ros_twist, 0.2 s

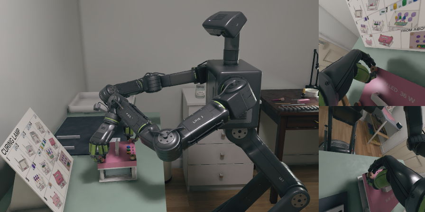R 454 27 105, 0 0 -100, -82 57 0, 17, tips 15 30 124, 23 62 124, 6 63 124, -10 40 63, -21 39 57. L 564 201 105, 0 0 -100, -57 -82 0, 17, tips 15 -31 124, 23 -63 125, 6 -63 124, -10 -40 63, -21 -39 56. Base. Camera 357 1273 661, -2 -95 -31, -100 3 -2

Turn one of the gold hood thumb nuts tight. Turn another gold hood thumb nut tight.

right_twist: {linear: {x: 0.002, y: -0.001, z: -0.001}, angular: {x: 0.01, y: 0.02, z: -0.36}}
right_gripper: {position: 0.001}
right_thumb: {thumb_x: 0.005, thumb_y: 0.048, thumb_z: -0.020}
right_index: {index_x: -0.002, index_y: -0.030, index_z: -0.010}
right_middle: {middle_x: 0.000, middle_y: -0.028, middle_z: -0.012}
right_ring: {ring_x: 0.000, ring_y: 0.000, ring_z: -0.009}
right_little: {little_x: 0.001, little_y: 0.003, little_z: -0.008}
left_twist: {linear: {x: -0.001, y: 0.002, z: -0.003}, angular: {x: 0.00, y: 0.00, z: -0.34}}
left_gripper: {position: 0.002}
left_thumb: {thumb_x: 0.004, thumb_y: -0.020, thumb_z: -0.006}
left_index: {index_x: -0.002, index_y: 0.013, index_z: -0.003}
left_middle: {middle_x: 0.000, middle_y: 0.007, middle_z: -0.002}
left_ring: {ring_x: 0.000, ring_y: 0.000, ring_z: -0.008}
left_little: {little_x: -0.002, little_y: 0.002, little_z: -0.007}
cmd_vel: {linear: {x: 0.000, y: 0.000}, angular: {z: 0.00}}
